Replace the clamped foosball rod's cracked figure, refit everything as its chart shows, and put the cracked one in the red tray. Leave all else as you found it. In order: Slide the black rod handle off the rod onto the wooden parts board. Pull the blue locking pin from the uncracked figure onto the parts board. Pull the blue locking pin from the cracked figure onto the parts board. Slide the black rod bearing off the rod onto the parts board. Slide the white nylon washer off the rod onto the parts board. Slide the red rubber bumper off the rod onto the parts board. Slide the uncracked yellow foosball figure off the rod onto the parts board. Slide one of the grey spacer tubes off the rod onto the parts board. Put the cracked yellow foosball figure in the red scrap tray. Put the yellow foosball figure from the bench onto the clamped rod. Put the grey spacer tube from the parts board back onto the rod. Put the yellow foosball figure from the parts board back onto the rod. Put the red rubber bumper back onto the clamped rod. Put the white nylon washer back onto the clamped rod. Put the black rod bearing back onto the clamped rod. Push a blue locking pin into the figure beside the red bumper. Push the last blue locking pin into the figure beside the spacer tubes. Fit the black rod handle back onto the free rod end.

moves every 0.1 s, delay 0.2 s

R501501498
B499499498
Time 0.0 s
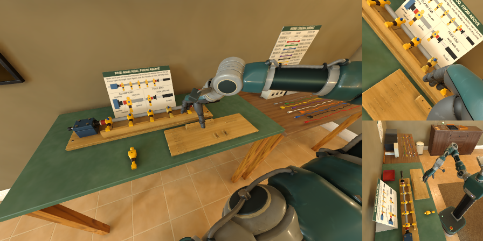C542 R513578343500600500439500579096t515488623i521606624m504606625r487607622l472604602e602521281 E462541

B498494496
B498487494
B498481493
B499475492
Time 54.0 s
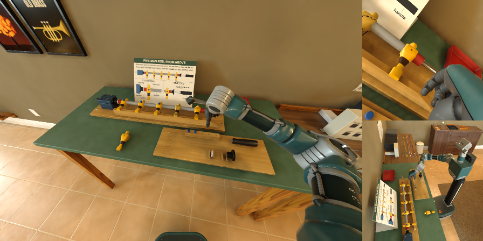C545 R534605361501600499519501598030t515516624i515578625m506544574r490540566l479539559e596575289 E500544

R496496547
R497501539
R498509524
R498515510
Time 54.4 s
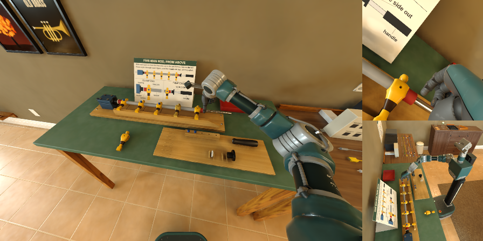C545 R533603383501600499519501598030t515516624i515578625m506544574r490540566l479539559e585572298 E500544

R499512502e500503499
R499505499501500500500e500501500
R499500499
hold
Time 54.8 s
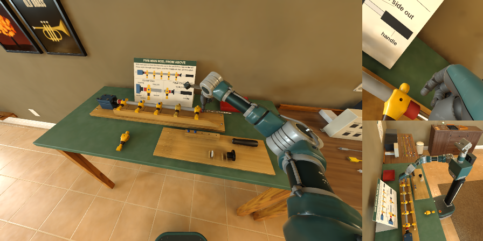C545 R533607388501600499519500598030t515516624i515578625m506544574r490540566l479539559e581573301 E500544

R499501499t500503500i500497500
R499507498t500505500i500495500
R499513498
R498514498t500504500i500495500
R498512498t500504500i500495500
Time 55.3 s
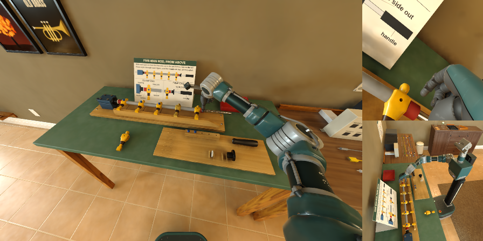C545 R533608388501600500518500598026t515518624i515575625m506544574r490540566l479539559e581574300 E500544

hold
R499502499t500504500i500495500
Rt500504500i500495500
Rt500504500i500495500
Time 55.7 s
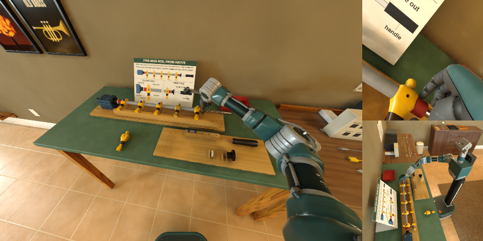C545 R533613388501600500518500598019t515523624i515570625m506544574r490540566l479539559e581576300 E500544

Rt500504500i500495500
R500500498t500499500i500499500
R509500496t500504499i500496499m500500499r500500499l500500499
R520500495m500500497r500500497l500500498
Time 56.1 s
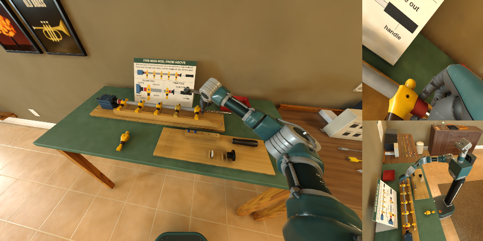C545 R533613388501600500519500598013t515526624i515566626m506544574r490540566l479539559e581576300 E500544

R532500493t500505499i500494499l500500497
R539499491i501495499m500500497r500500497
R544499490m500500497r500501498l501501498e527497480
R546500490e527496478
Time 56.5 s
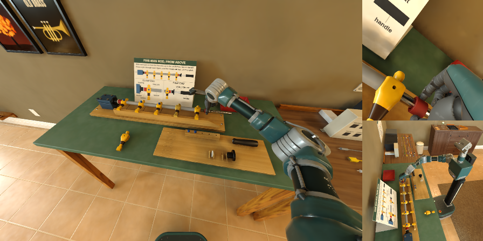C545 R541613387501600500519500598012t515527624i515565625m506544571r490540563l478539557e587576296 E500544

R546499490e524496479
R545500490
R545500490
R543499490
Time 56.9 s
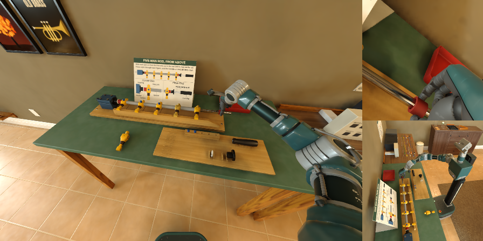C545 R561613383501600500518500598012t515527624i515565626m506544569r490541561l479540556e598574287 E500544

R532498485
R519497478
R501495468
R486495460
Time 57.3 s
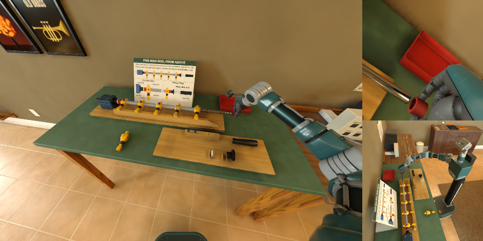C545 R579613378500600500518500598012t515527624i515565626m506544569r490541561l479540556e607573277 E500544

R476495456
R472496456
R468498458e507495487
R465500460
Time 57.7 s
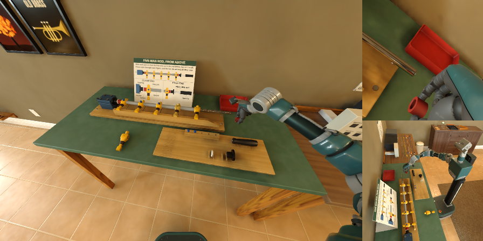C545 R576610363501600500518499598012t515527624i515565626m506544569r490541561l479540556e613571267 E500544

R463500461
R465504463
R473513472
R481523481
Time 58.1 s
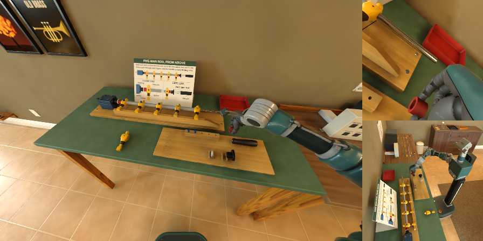C545 R562610346501600501519499598012t515527624i515565626m506544569r490541561l479540556e616570263 E500544

R489527490
R495525496
R498519499
R499512499
